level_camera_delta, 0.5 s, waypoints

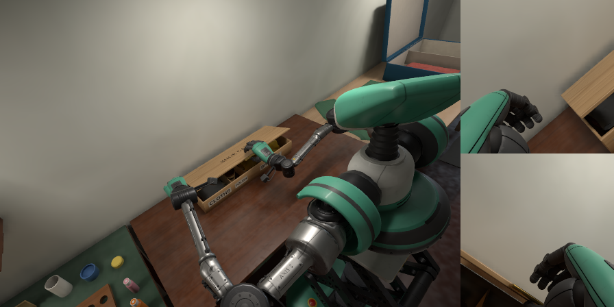R -23 729 826, -51 62 60, -40 -79 47, 24, tips 15 27 124, 21 67 125, 4 66 126, -13 67 122, -28 69 109. L -276 664 564, -15 95 26, 48 30 -83, 49, tips 15 -14 124, 21 -79 125, 4 -79 125, -13 -79 121, -28 -82 109. Base. Camera 1692, -10 65 75, 99 15 0

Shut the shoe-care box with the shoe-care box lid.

R507517486502500502497t501504500i500500500m500501500r500499500l500500500 L500500500t500500500i500500500m500500500r500500500l500500500 B500500500
